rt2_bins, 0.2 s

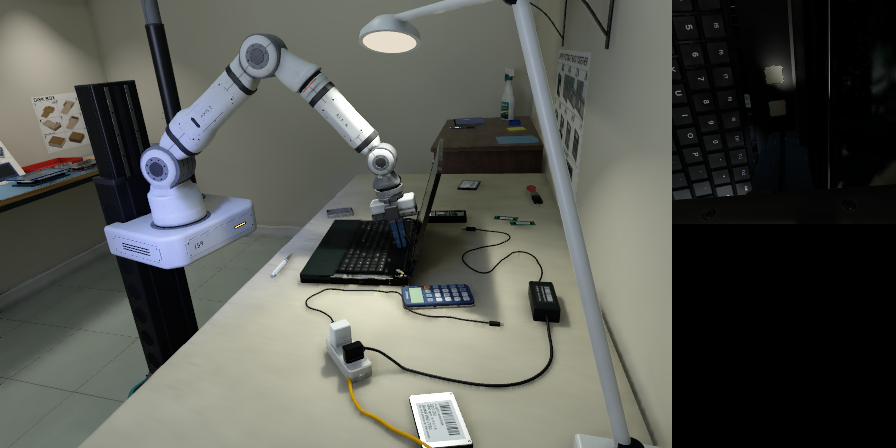R 638 227 43, 17 6 -98, 92 34 18, 3. Base. Camera 1113 -732 505, -54 76 -35, 83 55 -9

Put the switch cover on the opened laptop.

0 128 127 133 128 128 128 240 128 128 128
